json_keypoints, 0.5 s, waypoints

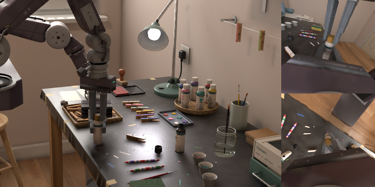R 407 -132 101, 0 0 -100, -71 70 0, 24. L 407 -134 55, -27 -93 -23, -96 28 1, 30. Camera -61 -1534 699, 38 86 -33, 92 -40 3
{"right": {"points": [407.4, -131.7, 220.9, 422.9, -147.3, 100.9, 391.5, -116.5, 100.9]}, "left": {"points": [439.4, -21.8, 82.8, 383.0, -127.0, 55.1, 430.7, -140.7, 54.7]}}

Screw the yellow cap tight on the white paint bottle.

{"right": {"points": [407.3, -131.4, 219.9, 413.9, -148.1, 100.0, 400.9, -115.6, 99.9]}, "left": {"points": [438.4, -21.6, 82.4, 385.8, -128.1, 55.0, 427.8, -139.9, 54.8]}}
